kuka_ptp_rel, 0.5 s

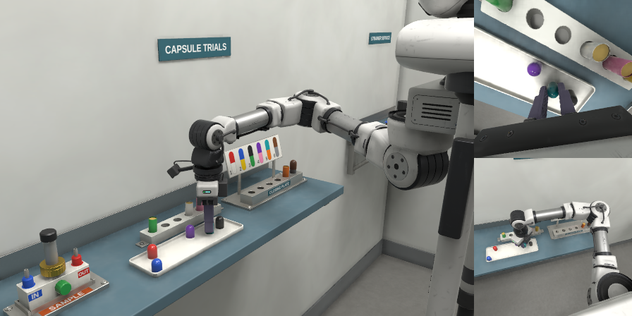R joints 24 100 -90 112 -80 87 -133, 629 246 25, 0 0 -100, 65 -76 0, 20. Torso joints 619. Base. Camera -37 940 484, 61 -74 -29, -77 -64 0

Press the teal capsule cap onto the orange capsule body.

PTP_REL {A1 1.40, A2 2.90, A3 4.46, A4 -0.25, A5 4.10, A6 2.84, A7 -0.13}
GRIP(16.6)
